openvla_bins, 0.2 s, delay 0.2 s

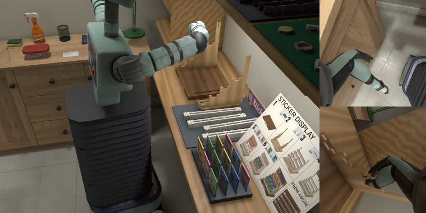R 238 -331 1767, 46 63 63, -22 -61 77, 17, tips 12 24 105, 17 54 105, 3 54 105. L -315 -188 2013, -6 100 6, -10 5 -99, 81, tips 13 10 103, 18 -89 104, 3 -90 105. Base. Camera 1844, -1 -79 -62

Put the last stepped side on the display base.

132 147 95 128 128 128 57 128 128 128 128 128 128 128 128 128 128 128 128 128 128 128 255 128 128 128 128 128 128 128 128 128 128 128 128
